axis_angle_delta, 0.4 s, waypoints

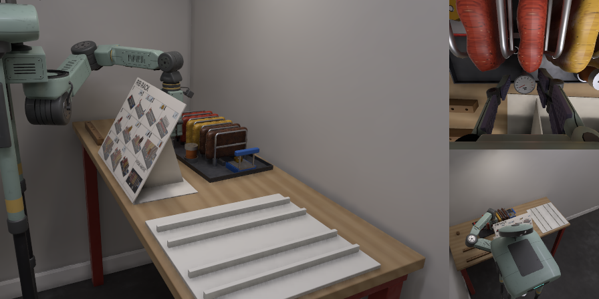R 636 31 66, 3 -2 -100, 11 -99 2, 48. Base. Camera 173 -1331 505, 42 84 -34, 90 -43 5

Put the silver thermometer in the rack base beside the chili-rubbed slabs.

position: 0.0 0.0 1.4; gripper: 5.1
